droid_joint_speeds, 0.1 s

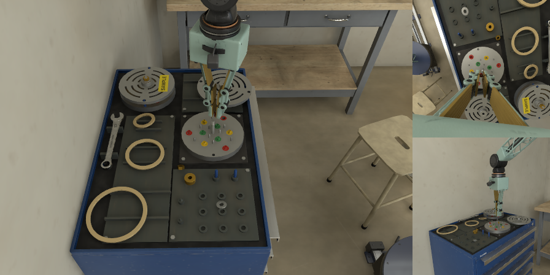R joints 13 47 70 0 62 -83, 953 -219 117, 1 0 -100, 93 -36 1, 8. Torso joints 163. Camera 991 469 763, -1 -67 -74, -100 1 0

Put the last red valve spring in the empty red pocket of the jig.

[0.16, 0.01, 0.18, 0.00, -0.19, -0.16, 1.00, 0.000]
